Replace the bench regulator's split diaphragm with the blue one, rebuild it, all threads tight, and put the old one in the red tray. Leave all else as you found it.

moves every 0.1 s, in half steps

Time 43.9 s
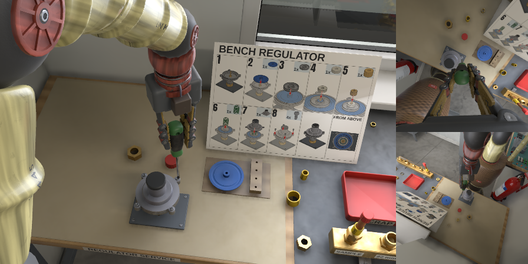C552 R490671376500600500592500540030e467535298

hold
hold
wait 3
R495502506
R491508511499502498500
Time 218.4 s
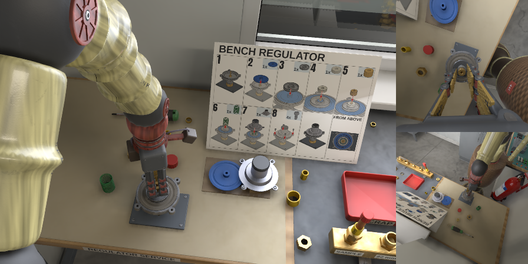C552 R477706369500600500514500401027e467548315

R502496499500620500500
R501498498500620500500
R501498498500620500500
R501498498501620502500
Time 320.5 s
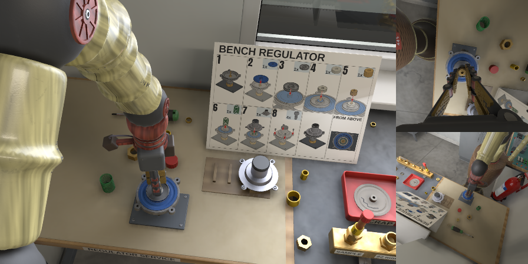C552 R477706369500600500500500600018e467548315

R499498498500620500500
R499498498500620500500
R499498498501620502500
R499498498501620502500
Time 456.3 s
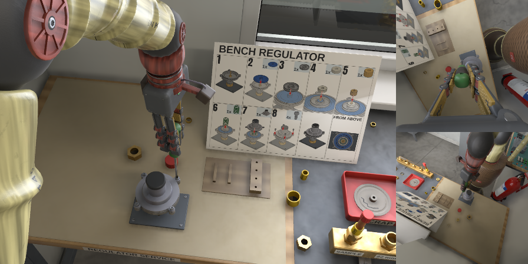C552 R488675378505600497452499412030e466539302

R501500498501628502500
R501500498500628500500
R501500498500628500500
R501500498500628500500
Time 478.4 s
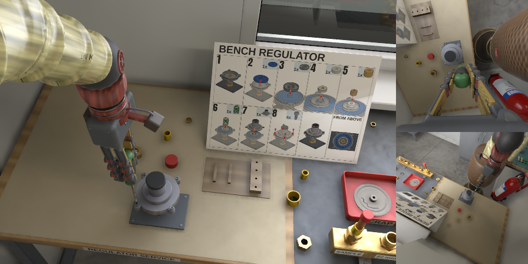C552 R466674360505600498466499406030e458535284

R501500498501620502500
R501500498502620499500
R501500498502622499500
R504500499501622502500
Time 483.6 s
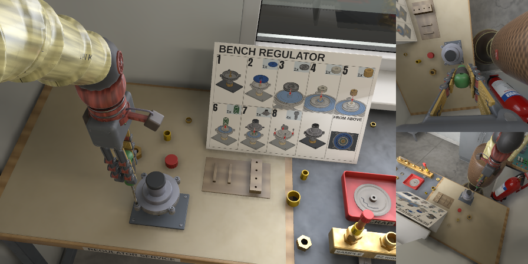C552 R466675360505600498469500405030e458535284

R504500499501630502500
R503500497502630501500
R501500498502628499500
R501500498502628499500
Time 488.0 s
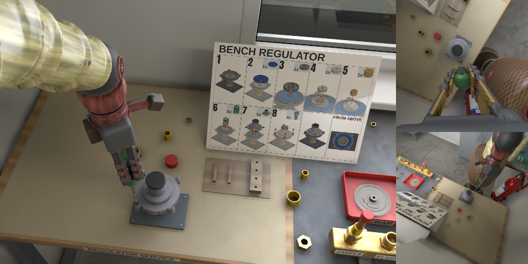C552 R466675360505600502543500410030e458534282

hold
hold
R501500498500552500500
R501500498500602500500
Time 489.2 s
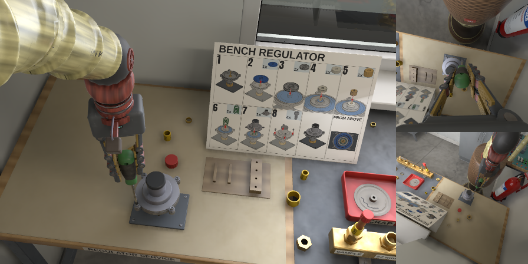C552 R466675360500600494400499497030e459535287

R503500497502630499500
R503500497502630499500
R503500497500628500500
R504500499500628500500
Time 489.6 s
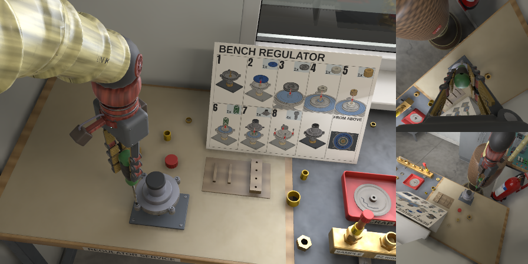C552 R466675360495600497435499576030e460535286

R503500497500628500500
R503500497500628500500
R503500497500628500500
R503500497500628500500
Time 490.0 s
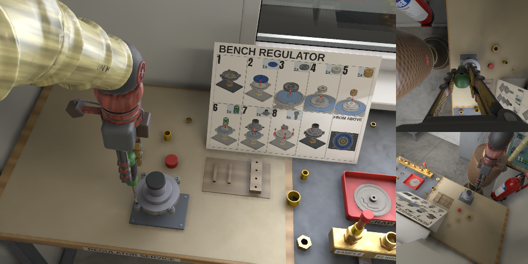C552 R466675360494600502519499598030e460534284

R501500498500626500500
R501500498500622500500
R501500498500622500500
R503500497500618500500
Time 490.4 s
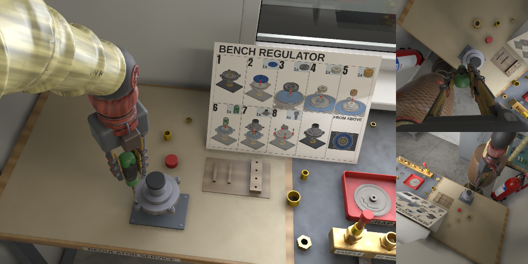C552 R466675360498600505587499550030e459534281

R503496497500584500500
R503492497
R503490497499472498500
R501492498499418498500
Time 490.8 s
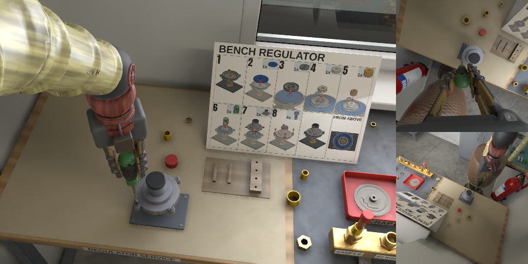C552 R466674360499600505591499542030e459534280

R501496498499388498500
R502498499500382500500
R501498498500378500500
R501498498500376500500
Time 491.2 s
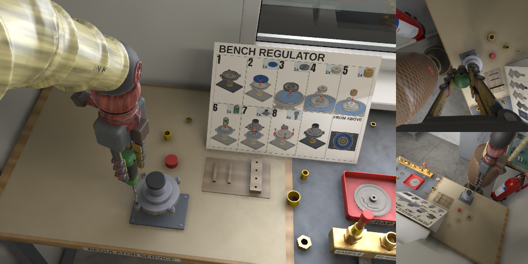C552 R466674360495600502529499596030e459534282

R501496498500374500500
R501496498500374500500
R501496498500374500500
R501498498502374499500
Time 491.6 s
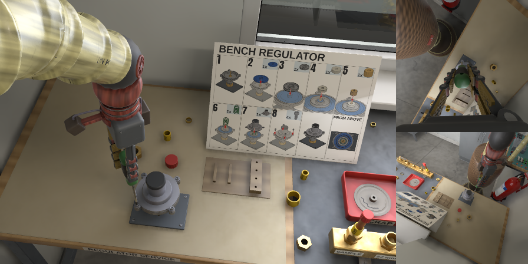C552 R466674360495600497444500583030e460534285

R502498499501374498500
R501498498501376498500
R501496498499376498500
R501496498500374500500
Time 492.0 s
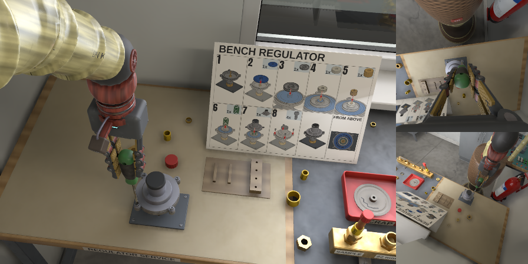C552 R466674360500600495400500509030e459535286

R501496498500374500500
R501496498500374500500
R501498498501374498500
R501500498501374498500
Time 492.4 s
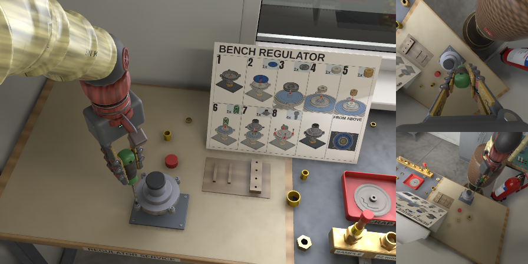C552 R466674360504600496431500428030e459535285

R501502498499374498500
R501502498499376498500
R502502499499376498500
R501502498499374498500
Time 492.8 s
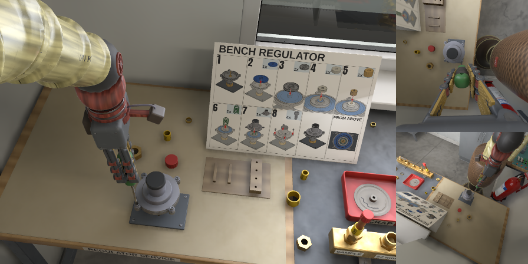C552 R466675360506600500512500401030e458534284

R503502497500404500500
R503502497500452500500
hold
hold
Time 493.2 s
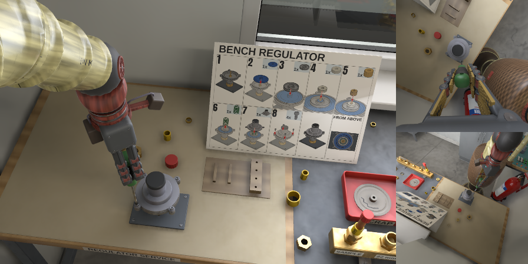C552 R466675360505600502544500410030e458534283

R501500498500510500500
R501500498500552500500
R501500498500596500500
R501500498500622500500
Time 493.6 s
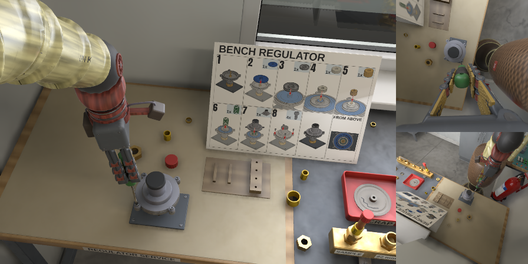C552 R466675360506600500502499400030e458534284

R503500497501628502500
R503500497501628502500
R503500497501628502500
R501500498500628500500
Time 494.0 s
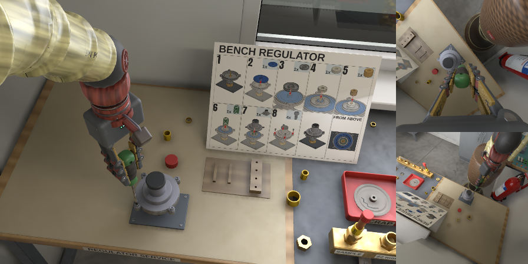C552 R466675360503600496423499436030e459535286

R501500498500630500500
R504500499500630500500
R504500499501628502500
R503500497502628499500
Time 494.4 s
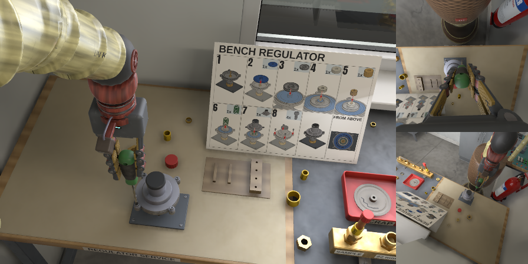C552 R466675360498600495402499519030e459535287

R503500497502628499500
R503500497500630500500
R504500499500630500500
R501500498500628500500
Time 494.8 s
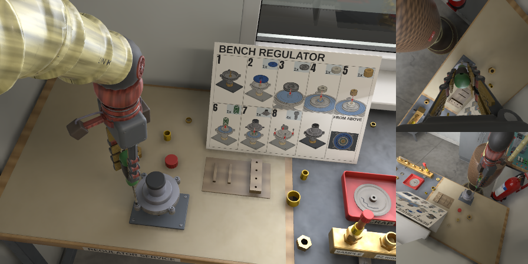C552 R466675360494600498454499589030e460535286

R503500497500628500500
R503500497500628500500
R503500497500630500500
R501500498499628498500
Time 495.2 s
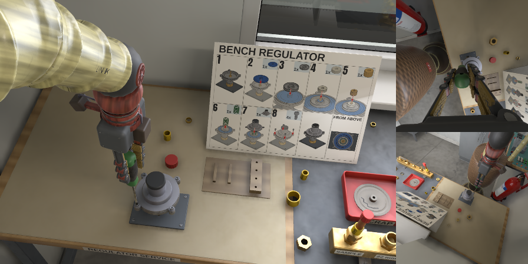C552 R466675360495600503540499592030e460534283

R501500498499624498500
R503500497500622500500
R503500497500618500500
R503496497500584500500
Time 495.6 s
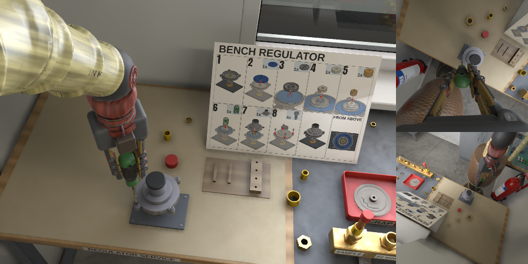C552 R466675360499600506594499534030e459534281

R501492498
R503490497499472498500
R503492497499418498500
R501496498500388500500
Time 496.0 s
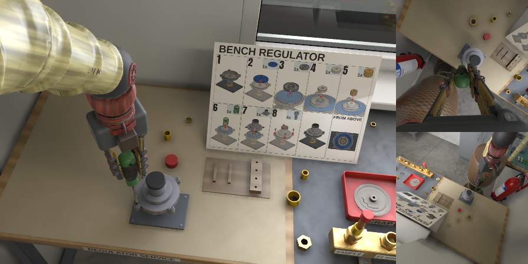C552 R466674360498600505581499559030e459534280

R502498499500382500500
R502498499500380500500
R501498498500376500500
R501496498500374500500
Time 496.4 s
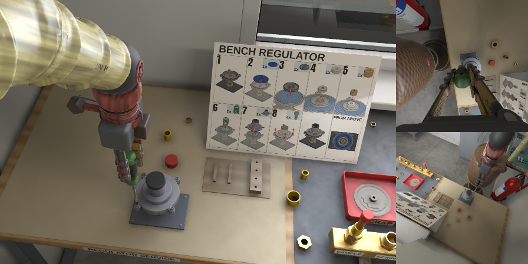C552 R466674360495600501507499600030e459534283

R501496498502374499500
R501496498502376499500
R501498498499374498500
R502496499499374498500
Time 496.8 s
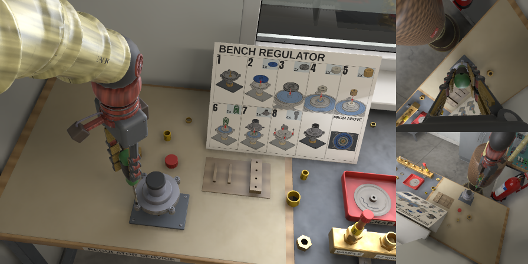C552 R466674360496600496427500568030e460534285

R502498499499374498500
R501498498500374500500
R501496496500374500500
R501496498502374499500
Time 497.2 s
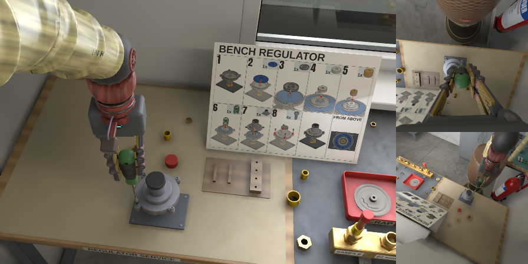C552 R466674360500600494401500486030e459535287

R501496498502376499500
R501498498499376498500
R501500498499374498500
R501502498500374500500
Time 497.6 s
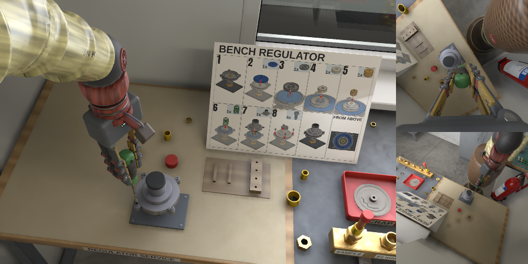C552 R466675360505600497449500414030e458535285

R501504498502374499500
R501502498501374498500
R501502498501374498500
R501502498499406498500
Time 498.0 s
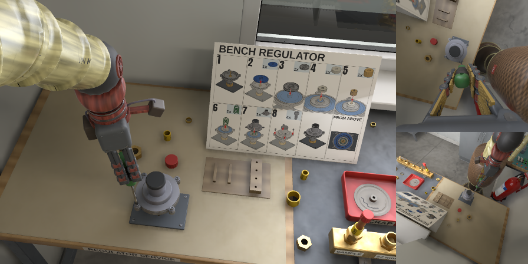C552 R466675360505600502533500406030e458534283

R504502499499454498500
hold
R503502497
hold
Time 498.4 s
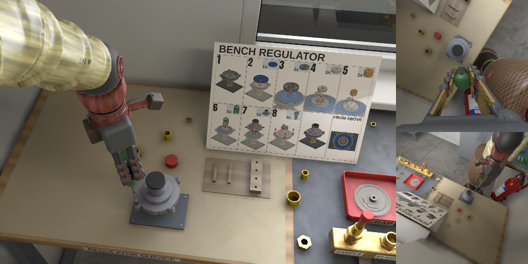C552 R466675360505600502543499410030e458534283

hold
R503500497500550500500
R503500497500600500500
R501500498500624500500
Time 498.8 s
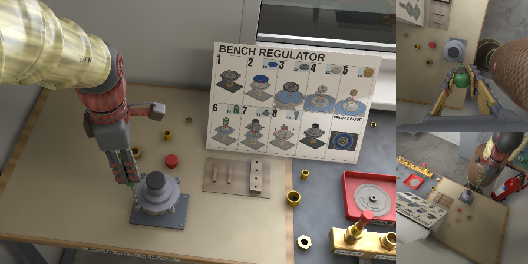C552 R466675360506600500501500400030e458534284

R502500499500626500500
R503500497501628502500
R503500497501630502500
R503500497500630500500
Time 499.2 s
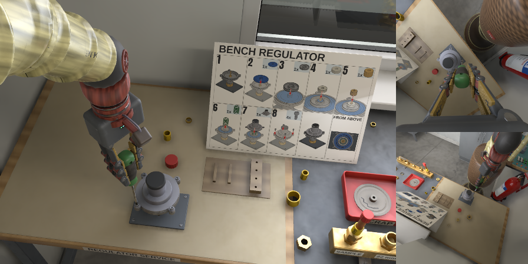C552 R466675360503600496423500436030e459535286

R501500498500628500500
R503500497500628500500
R503500497502628499500
R503500497500628500500
